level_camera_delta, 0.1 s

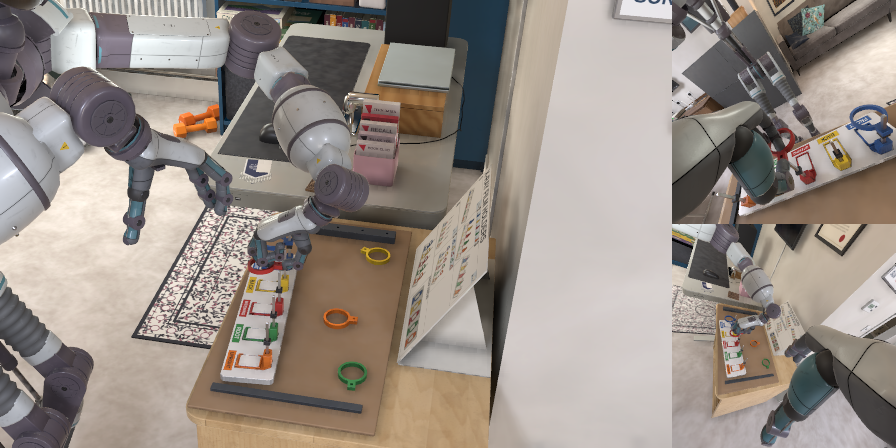R -215 707 1081, 0 100 0, 75 0 67, 119, tips 21 -14 152, 30 130 154, 6 130 155. L -87 1090 1478, -6 100 0, 100 6 0, 6, tips 24 -39 133, 27 -75 135, 9 -55 80. Camera 1230, 2 55 84, 100 -3 0

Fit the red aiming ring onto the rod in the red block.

R500500500t500500500i500500500m500500500 L500504499502500503494t501495498i501506497m500500500
